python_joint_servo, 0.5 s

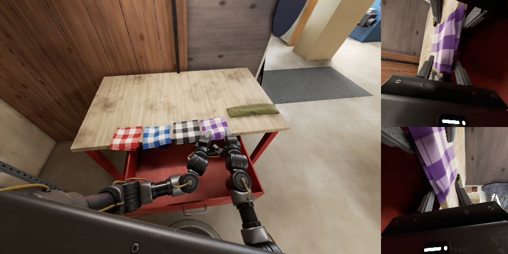R joints 4 -7 -18 94 12 -29 -101, 615 -91 831, 93 15 -34, 33 10 94, 50. L joints 21 5 -68 87 51 -35 -67, 584 1 830, 94 -16 -31, -33 -10 -94, 50. Torso joints 767. Base. Camera 125 14 1458, 63 12 -77, 18 -98 0
right.servo_j([0.067, -0.122, -0.318, 1.645, 0.212, -0.504, -1.758])
right.gripper.move(0.050)
left.servo_j([0.364, 0.090, -1.191, 1.512, 0.883, -0.612, -1.168])
left.gripper.move(0.050)
torso.move(0.767)
base.move(0.000, 0.000, 0.000)

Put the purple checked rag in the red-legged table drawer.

right.servo_j([0.064, -0.123, -0.321, 1.671, 0.218, -0.527, -1.766])
right.gripper.move(0.037)
left.servo_j([0.365, 0.090, -1.191, 1.541, 0.900, -0.632, -1.195])
left.gripper.move(0.038)
